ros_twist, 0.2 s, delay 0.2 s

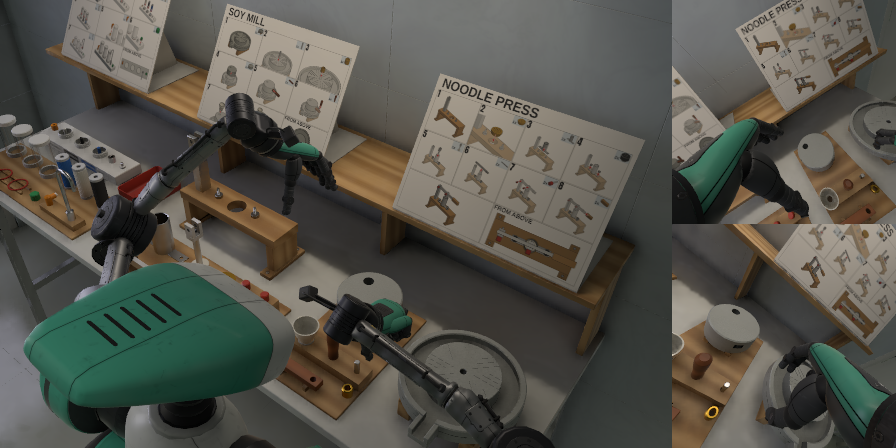R 470 -44 180, 14 0 -99, 99 0 14, 62, tips 15 8 124, 24 83 126, 6 86 125, -10 40 66, -21 39 60. L 527 178 383, -5 -23 -97, -99 11 3, 96, tips 15 12 123, 21 -106 124, 4 -106 125, -13 -107 122, -28 -104 102. Base. Camera -216 -482 1120, 61 48 -63, 63 -78 0

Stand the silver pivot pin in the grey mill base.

right_twist: {linear: {x: 0.012, y: 0.102, z: -0.141}, angular: {x: 0.00, y: 0.00, z: 0.00}}
right_gripper: {position: 0.030}
right_thumb: {thumb_x: 0.000, thumb_y: 0.027, thumb_z: 0.000}
right_index: {index_x: 0.000, index_y: -0.018, index_z: 0.000}
right_middle: {middle_x: 0.000, middle_y: -0.019, middle_z: 0.000}
right_ring: {ring_x: 0.000, ring_y: 0.000, ring_z: 0.000}
right_little: {little_x: 0.000, little_y: 0.000, little_z: 0.000}
left_twist: {linear: {x: 0.039, y: 0.053, z: -0.122}, angular: {x: -0.60, y: 0.10, z: -0.25}}
left_gripper: {position: 0.096}
left_thumb: {thumb_x: 0.000, thumb_y: 0.000, thumb_z: 0.000}
left_index: {index_x: 0.000, index_y: 0.000, index_z: 0.000}
left_middle: {middle_x: 0.000, middle_y: 0.000, middle_z: 0.000}
left_ring: {ring_x: 0.000, ring_y: 0.000, ring_z: 0.000}
left_little: {little_x: 0.000, little_y: 0.000, little_z: 0.000}
cmd_vel: {linear: {x: 0.000, y: 0.000}, angular: {z: 0.00}}
